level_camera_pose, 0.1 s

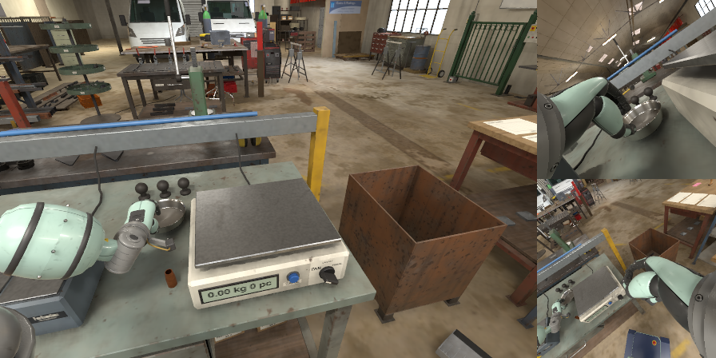R 262 43 171, -70 67 22, 52 28 81, 0, tips 33 78 95, 29 110 121, 6 40 64, -10 38 59. L -324 490 555, -13 79 59, 21 61 -77, 28, tips 15 -25 124, 21 -68 125, 4 -68 126, -12 -68 122. Camera 578, 0 54 84, 100 1 0
R565511293430567522552528581000t500500500i500500500m500500500r500500500 L419622389487579559521561423028t500500500i500500500m500500500r500500500

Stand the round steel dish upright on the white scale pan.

R565511292429567523552528581000 L419624389486579559520561423028
